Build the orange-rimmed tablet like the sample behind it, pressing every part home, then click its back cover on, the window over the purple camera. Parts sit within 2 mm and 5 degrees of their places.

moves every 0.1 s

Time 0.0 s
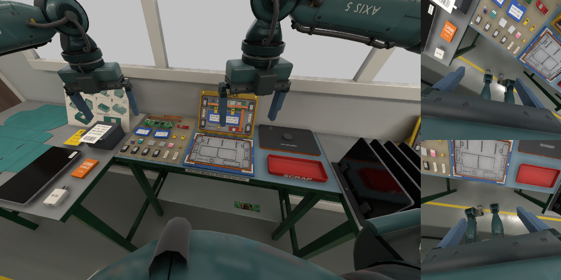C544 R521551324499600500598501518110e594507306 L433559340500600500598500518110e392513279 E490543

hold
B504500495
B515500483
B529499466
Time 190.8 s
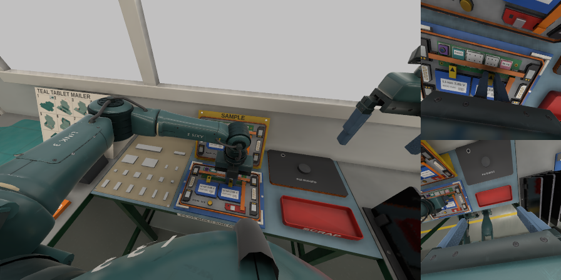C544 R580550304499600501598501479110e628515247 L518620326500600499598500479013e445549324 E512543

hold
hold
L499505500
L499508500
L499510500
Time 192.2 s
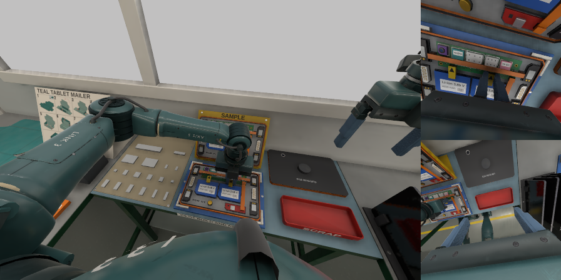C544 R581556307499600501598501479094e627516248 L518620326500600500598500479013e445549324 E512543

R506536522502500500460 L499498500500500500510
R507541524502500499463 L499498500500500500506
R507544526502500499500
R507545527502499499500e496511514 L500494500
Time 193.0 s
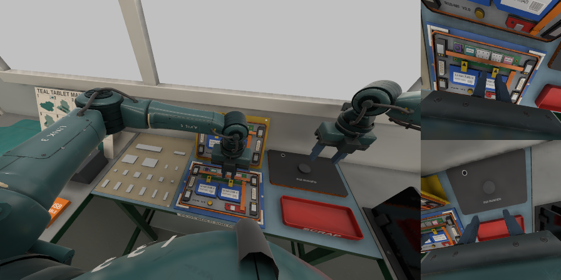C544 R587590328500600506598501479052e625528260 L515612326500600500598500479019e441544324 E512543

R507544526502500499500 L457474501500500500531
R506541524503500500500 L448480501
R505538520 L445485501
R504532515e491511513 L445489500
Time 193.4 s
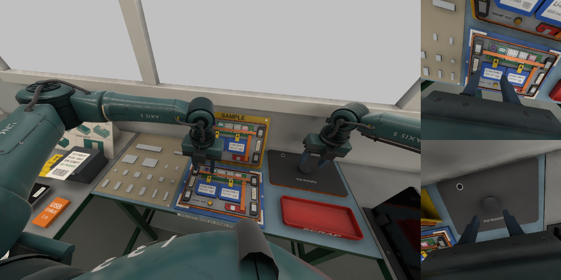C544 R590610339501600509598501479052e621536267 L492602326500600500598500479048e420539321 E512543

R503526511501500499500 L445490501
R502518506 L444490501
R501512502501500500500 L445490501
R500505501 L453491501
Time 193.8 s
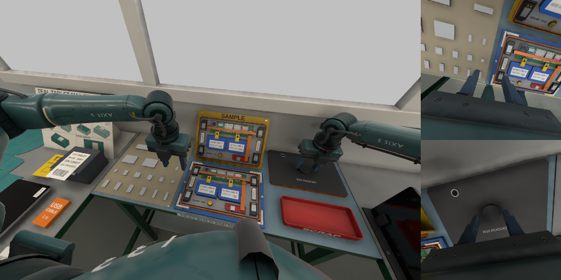C544 R591617341501600510598501480052e619539270 L471598327501600500598500479050e399537309 E512543

L462493501
R500500500 L470495501
L476496501
R500500500 L486497500
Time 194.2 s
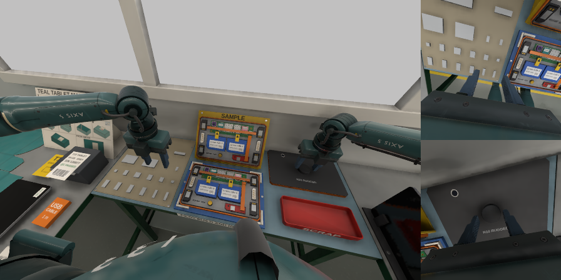C544 R591617341501599510598501479052e619539270 L458596327500600500598500479050e388536300 E512543

L495499500
hold
hold
hold
R501501501
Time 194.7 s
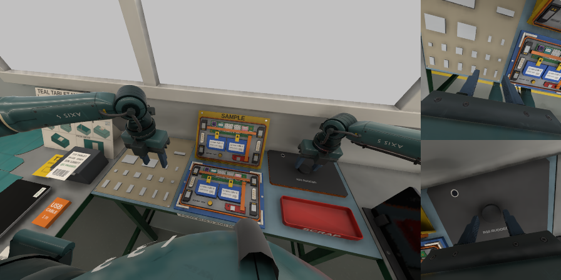C544 R590617341501599510598501479052e619539270 L456596327500600500598500479050e387536299 E512543

R502503503
R501505502
R500506501
R500506500
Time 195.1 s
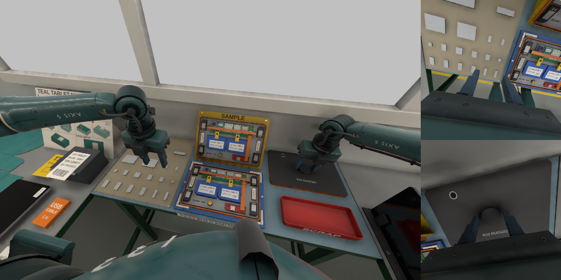C544 R591619342501599510598501479052e618540271 L456596327500600500598500479050e387536299 E512543

R500506500
R500505500
R500503500
hold
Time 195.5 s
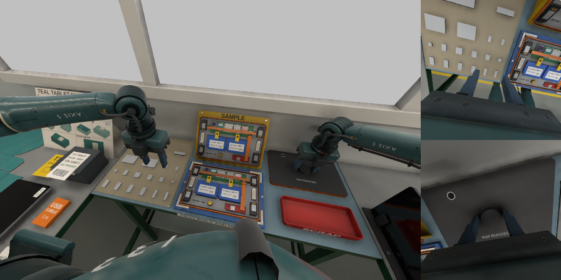C544 R591621342501599510598501479052e618541271 L456596327500600500598500479050e387536299 E512543

R500500500500500500484
hold
hold
hold
hold
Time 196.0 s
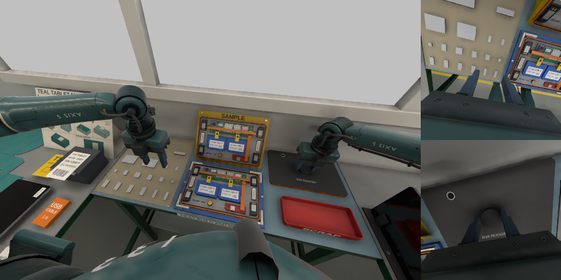C544 R591621342501599510598501479042e618541271 L456596327500600500598500479050e387536299 E512543

R500500500501500500492
hold
hold
R500494500
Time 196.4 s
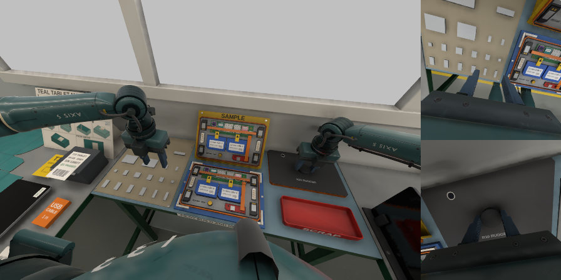C544 R591621342501599511598501479042e618541271 L456596327500600500598500479050e387536299 E512543

R499487499
R498478492
R496475481
R493479465
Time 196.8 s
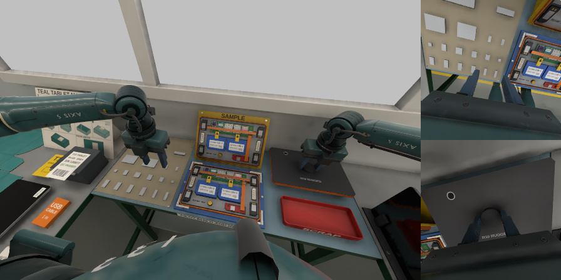C544 R590612337501599511598501479042e621538267 L456596327500600500598500479050e387536299 E512543

R490487451
R486494444
R480498446
R467500455e506498489
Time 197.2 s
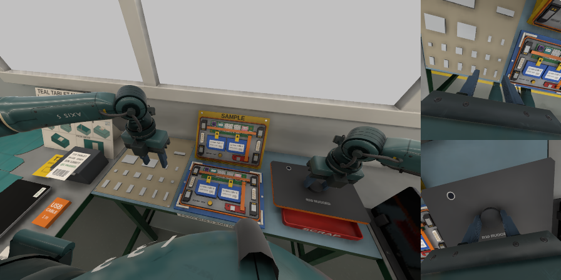C544 R584610317501599511598501479042e628536253 L456596327500600500598500479050e387536299 E512543

R455500468e497499508
R447500485e486500529
R443500499e476502544
R441500509e469501550
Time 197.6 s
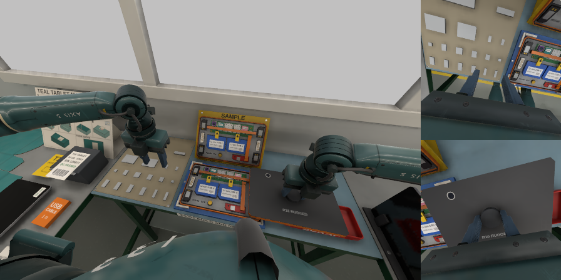C544 R560610309502599510598501479042e623535263 L456595327500600500598500479050e387536299 E512543

R441500513
R442500514501500501500
R442499514
R442500514
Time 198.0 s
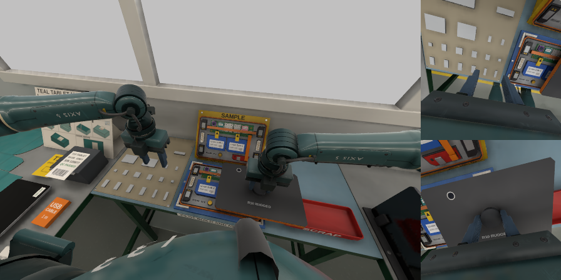C544 R536610315501599510598501479042e606537283 L456595327500600500598500479050e387536299 E512543

R443500514
R448501513
R454502511
R465504509
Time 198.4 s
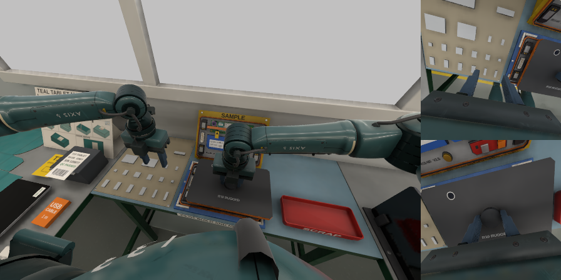C544 R515611320501599510598501479042e587540294 L456595327500600500598500479050e387536299 E512543

R476505506
R487505504
R495505501
R499503500
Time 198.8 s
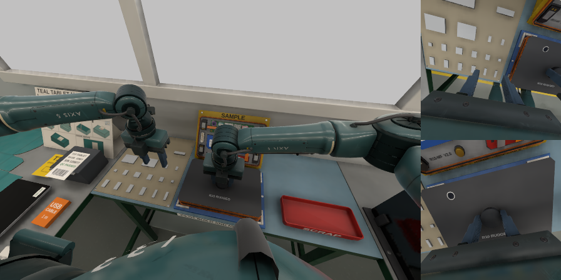C544 R510613321501599511598501479042e580542297 L456595327500600500598500479050e387536299 E512543

hold
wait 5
R501504500
R502507500499500499500
R502507499
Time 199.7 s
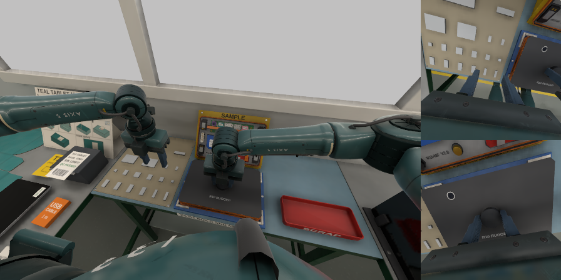C544 R510614321501599510598501479042e580543297 L456595327500600500598500479050e387536299 E512543

R500504500
R500504500
R500504500
hold
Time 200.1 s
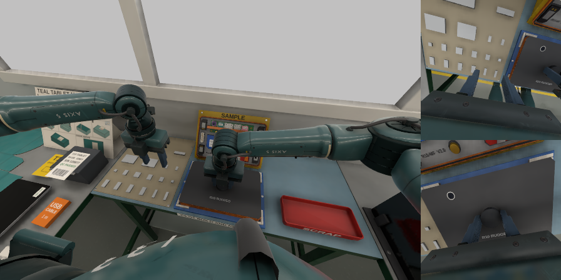C544 R510616321502600510598500479042e580544297 L456595327500600500598500479050e387536299 E512543

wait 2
R500505499
R500508499
R500510499
R501513499
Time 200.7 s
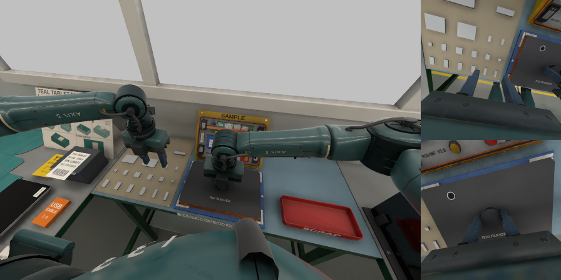C544 R510616322502599510598500479042e579544297 L456595327500600500598500479050e387536300 E512543

R501515499
R501517499
hold
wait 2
R500508500
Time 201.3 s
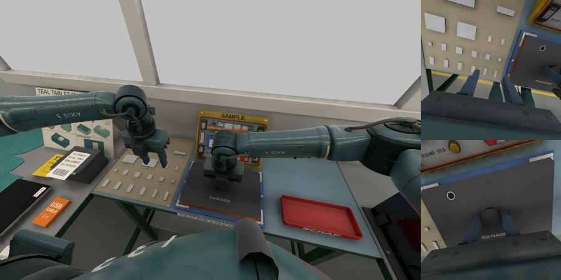C543 R510616322502599511598500479042e579544297 L456595327500600500598500479050e387536300 E512543

R500501500
R500500500
R500500500500499500510
R500500500500499500507
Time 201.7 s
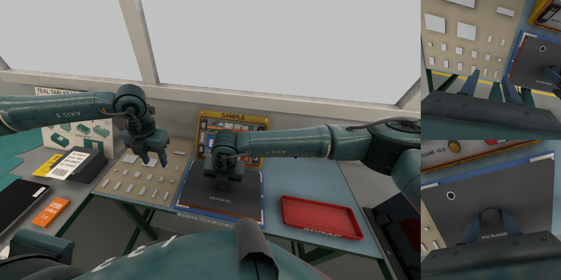C544 R510616321502599510598500480051e580544297 L456595327500600500598500479050e387536299 E512543

R500500500500500500500
hold
R500499500
R500494500
R501488499
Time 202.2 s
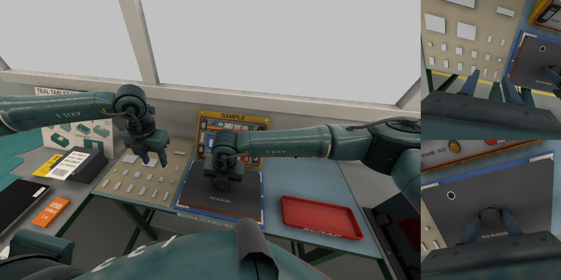C544 R510615321502599510598500480049e580543297 L456595327500600500598500479050e387536299 E512543

R506480497
R512474495499500501500
R523471490498500501500
R534473484497500500531
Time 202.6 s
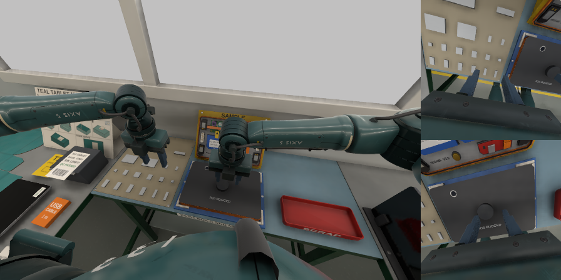C544 R514607320501600509598501480049e587538295 L456595327500600500598500479050e387536299 E512543

R540478481497500500500
R542482480497500501500e541486476
R543485479497500501500 Le500497501
R543486479497500500500
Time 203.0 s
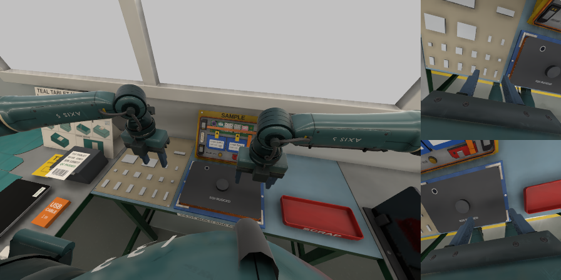C544 R533597310500600505598501480080e604532285 L456595327500600500598500479050e387535299 E512543

R538488482497500500500
R531491486
R525493488498500500500
R520494490
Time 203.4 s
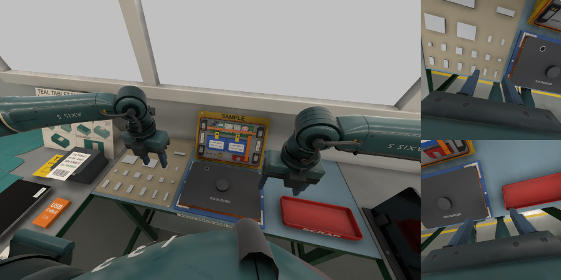C544 R546593304499600502598501480080e616530273 L456596327500600500598500479050e387535299 E512543

R512496494
hold
hold
hold
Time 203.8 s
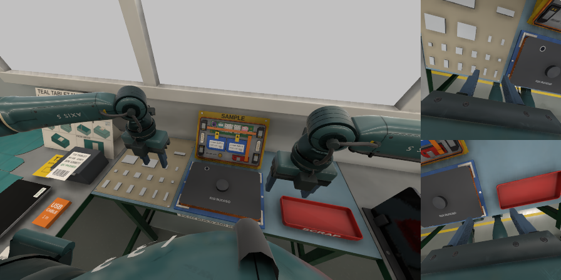C544 R549592302499600502598501480080e618530270 L456596327500600500598500479050e387535299 E512543

hold
hold
hold
hold
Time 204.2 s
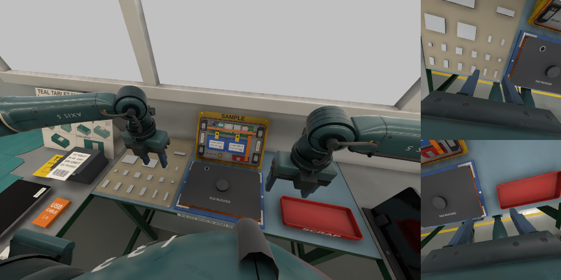C544 R549592302499600502598501480080e618530270 L456596327500600500598500479050e387535299 E512543

hold
hold
hold
hold
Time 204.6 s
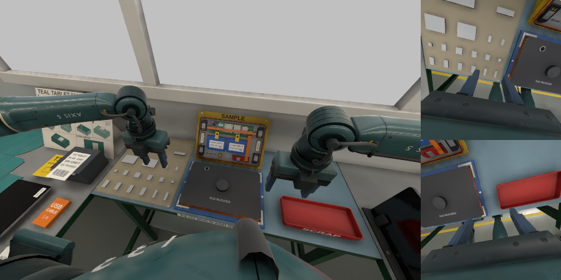C544 R549592302499600502598501480080e618530270 L456596327500600500598500479050e387535299 E512543

done
